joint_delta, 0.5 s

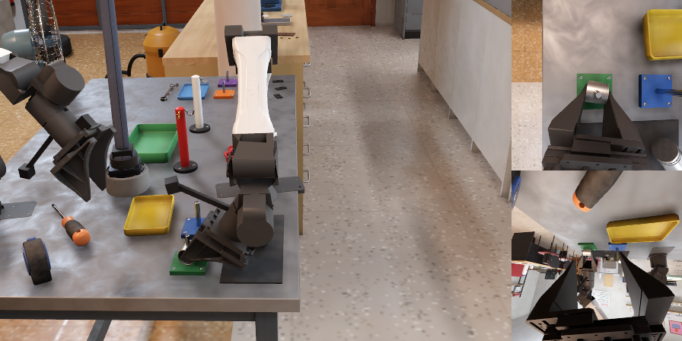R joints 62 -23 134 27 90 -18, 214 -40 960, 32 60 -74, -95 24 -22, 75. L joints 8 21 113 53 58 75, 336 132 881, -18 -50 -84, -94 35 -1, 32. Camera 1232 154 1475, -89 10 -44, 13 99 -4

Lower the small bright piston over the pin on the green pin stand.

L500506500499502499520
